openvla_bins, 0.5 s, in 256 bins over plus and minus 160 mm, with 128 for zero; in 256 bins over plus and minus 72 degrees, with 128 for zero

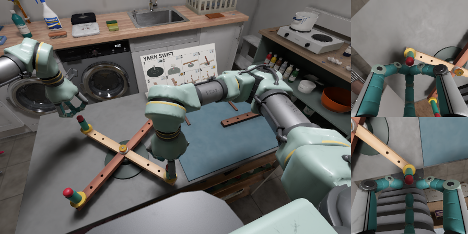R -18 138 512, 0 68 73, 94 26 -24, 30, tips 0 -23 133, 20 12 132, -20 11 132. L -382 -20 645, -2 62 79, 94 -26 23, 0, tips 0 7 133, 7 -4 134, -6 -3 134. Base. Head -21 47. Camera 635, 0 -68 -73

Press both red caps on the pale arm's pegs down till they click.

128 128 128 128 128 128 53 128 128 128 128 128 128 128 128 128 128 128 129 128 128 128 0 128 129 128 128 128 128 128 128 128 128 128 128 128 128
